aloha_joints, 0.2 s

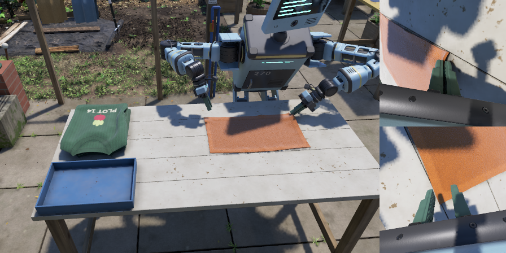R joints 130 108 -92 137 -79 68 -53, 355 -380 877, 32 35 -88, 94 -21 25, 29. L joints 138 52 -122 137 -92 24 -100, 364 67 826, 2 -72 -70, -1 70 -72, 3. Torso joints 310. Base. Camera 1657 -567 1798, -78 5 -63, 7 100 0
[2.405, 0.904, -2.135, 2.390, -1.610, 0.415, -1.746, 0.02, 2.268, 1.879, -1.600, 2.391, -1.371, 1.184, -0.919, 0.27, 0.310, 0.000, 0.000, 0.000]

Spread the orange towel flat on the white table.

[2.405, 0.904, -2.135, 2.391, -1.610, 0.415, -1.748, 0.00, 2.270, 1.819, -1.560, 2.396, -1.378, 1.219, -0.774, 0.29, 0.310, 0.000, 0.000, 0.000]
